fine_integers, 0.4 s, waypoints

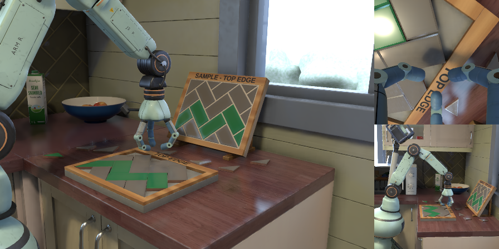R 414 -44 54, -1 -1 -100, 100 1 -1, 37, tips 0 -27 133, 23 13 132, -23 13 132. Base. Camera -263 -803 359, 71 66 -22, 68 -73 1
41417,-4355,5401,-22108,-22318,247,3703,0,-2684,13256,2282,1328,13238,-2299,1281,13240,0,0,0

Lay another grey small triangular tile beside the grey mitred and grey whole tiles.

50903,101,3998,-22153,-22299,20,3711,0,-2677,13256,2287,1341,13230,-2305,1294,13232,15,9,-1
